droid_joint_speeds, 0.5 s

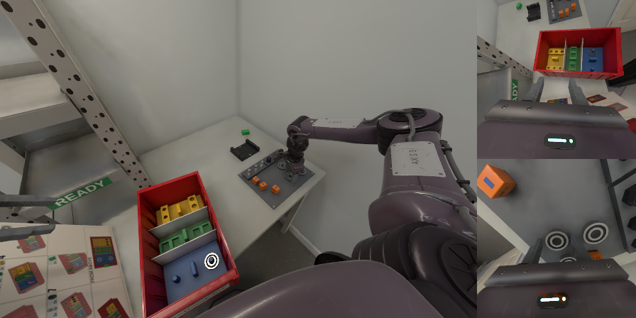R joints 97 61 -126 77 -64 5 -150, 482 -476 24, -3 -9 -100, 97 -23 -1, 57. L joints 98 88 -72 119 -77 35 -137, 423 258 336, 22 -60 -77, -97 -7 -23, 50. Torso joints 788. Base. Head -24 45. Camera 129 -34 645, 64 -29 -71, -41 -91 0

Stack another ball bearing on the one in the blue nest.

[-0.04, -0.01, 0.00, -0.02, 0.05, -0.01, 0.01, 0.67, -0.01, 0.00, -0.01, 0.00, 0.01, 0.00, 0.00, 0.55, 0.003, 0.000, 0.000, 0.000, 0.00, 0.00]
